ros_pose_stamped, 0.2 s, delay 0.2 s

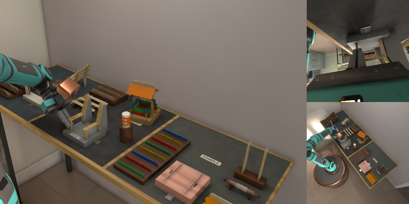R 392 126 50, 10 -73 -68, 99 13 0, 3. Camera -119 -835 735, 63 61 -48, 71 -70 4
pose: {position: {x: 0.3917, y: 0.1262, z: 0.0496}, orientation: {x: 0.603, y: 0.690, z: -0.265, w: 0.301}}
gripper: {position: 0.0030}

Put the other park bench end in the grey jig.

pose: {position: {x: 0.3904, y: 0.1280, z: 0.0424}, orientation: {x: 0.593, y: 0.678, z: -0.286, w: 0.327}}
gripper: {position: 0.0000}
